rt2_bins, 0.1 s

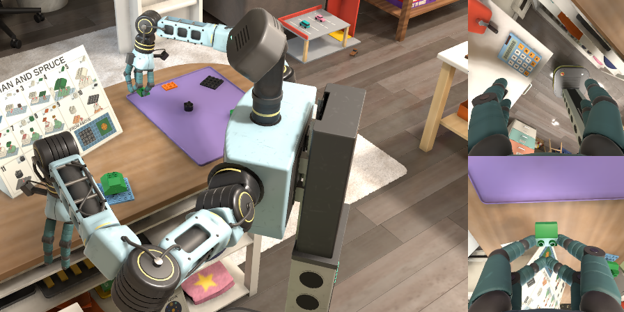R 557 -434 140, 16 20 -97, -78 62 0, 24, tips 18 -19 130, 19 21 131, -19 5 126, -19 -5 126. L 369 323 287, 0 0 -100, 0 -100 0, 112, tips 19 66 131, 19 -66 131, -19 -66 131, -19 66 131. Base. Camera -160 1095 1231, 19 -75 -63, -96 -27 3

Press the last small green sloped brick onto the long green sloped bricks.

0 124 148 128 128 128 148 233 128 128 128 128 128 128 128 128 128 128 128 128 128 128 128 128 128 128 0 128 128 128 128 128 128 128 128 128 128 128 128 128 128 128
